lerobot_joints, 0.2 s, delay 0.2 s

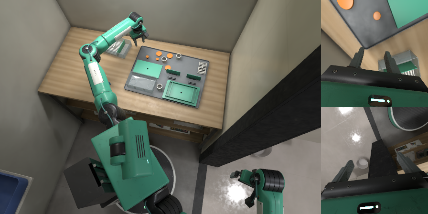R joints 139 66 -115 120 -64 99 -161, 434 -334 1092, 0 0 -100, -53 85 0, 110. L joints 104 85 -106 72 -88 88 -101, 480 755 902, 0 0 -100, -100 -4 -1, 51. Torso joints 550. Base. Camera 111 -166 2014, 19 34 -92, 85 -52 -1
{"right_j1.pos": 138.7, "right_j2.pos": 66.5, "right_j3.pos": -114.9, "right_j4.pos": 120.4, "right_j5.pos": -63.9, "right_j6.pos": 98.6, "right_j7.pos": -160.5, "right_grip.pos": 100, "left_j1.pos": 104.4, "left_j2.pos": 85.1, "left_j3.pos": -106.1, "left_j4.pos": 71.6, "left_j5.pos": -88.4, "left_j6.pos": 88.3, "left_j7.pos": -101.3, "left_grip.pos": 47, "t1.pos": 550.1, "forward.pos": 0.0, "left.pos": 0.0, "turn_left.pos": 0.0}

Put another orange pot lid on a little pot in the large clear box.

{"right_j1.pos": 138.6, "right_j2.pos": 66.5, "right_j3.pos": -115.0, "right_j4.pos": 120.4, "right_j5.pos": -64.0, "right_j6.pos": 98.5, "right_j7.pos": -160.5, "right_grip.pos": 100, "left_j1.pos": 105.6, "left_j2.pos": 75.6, "left_j3.pos": -112.6, "left_j4.pos": 71.6, "left_j5.pos": -84.0, "left_j6.pos": 83.9, "left_j7.pos": -104.3, "left_grip.pos": 47, "t1.pos": 550.6, "forward.pos": -0.1, "left.pos": 0.0, "turn_left.pos": 0.0}
